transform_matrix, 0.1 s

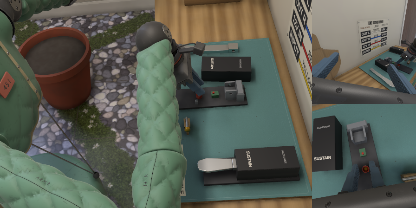R 665 -25 859, 51 0 -86, 0 -100 0, 24. L 577 399 1089, 76 -65 -7, -64 -71 -29, 110. Base. Camera 624 -790 1691, -7 65 -76, 100 -1 -10
right matrix: 0.858 0.001 0.514 0.665 0.002 -1.000 -0.001 -0.025 0.514 0.002 -0.858 0.859; gripper: 0.024
left matrix: -0.139 -0.638 0.757 0.577 -0.267 -0.712 -0.649 0.399 0.954 -0.293 -0.071 1.089; gripper: 0.110
base: 0.000 0.000 0.000

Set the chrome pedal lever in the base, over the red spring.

right matrix: 0.859 -0.003 0.513 0.671 0.000 -1.000 -0.005 0.007 0.513 0.004 -0.859 0.880; gripper: 0.027
left matrix: -0.139 -0.638 0.757 0.576 -0.267 -0.712 -0.649 0.399 0.953 -0.293 -0.071 1.090
